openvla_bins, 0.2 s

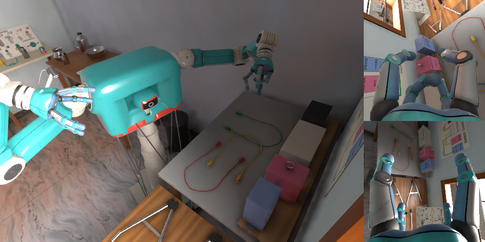R -270 -24 579, 89 25 39, 21 53 -82, 126, tips 0 -73 123, 72 0 123, 0 72 123, -72 0 123. L 295 -125 795, -24 95 -20, -89 -13 44, 9, tips 0 40 123, 30 0 124, 0 17 79, -29 0 124. Base. Camera 834, -10 -75 -65

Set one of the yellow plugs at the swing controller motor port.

127 127 129 128 128 128 255 128 128 128 128 128 128 128 128 128 128 128 128 127 127 128 128 128 128 0 128 115 129 124 128 128 128 128 128 132 128 128 126 129 125
